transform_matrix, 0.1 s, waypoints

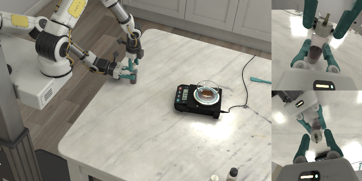R 392 -360 109, 0 0 -100, 100 -6 0, 39. L 392 -360 53, 14 -99 -5, -99 -14 0, 29. Camera -860 -933 1265, 66 29 -69, 42 -91 1
right matrix: 0.061 0.998 -0.001 0.392 0.998 -0.061 0.000 -0.360 0.000 -0.001 -1.000 0.109; gripper: 0.039
left matrix: 0.003 -0.990 0.138 0.392 -0.048 -0.138 -0.989 -0.360 0.999 -0.004 -0.048 0.053; gripper: 0.029

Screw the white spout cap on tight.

right matrix: -0.401 0.916 -0.002 0.393 0.916 0.401 0.002 -0.360 0.002 -0.001 -1.000 0.109
left matrix: 0.004 -0.991 0.133 0.392 -0.049 -0.133 -0.990 -0.360 0.999 -0.002 -0.049 0.053; gripper: 0.020
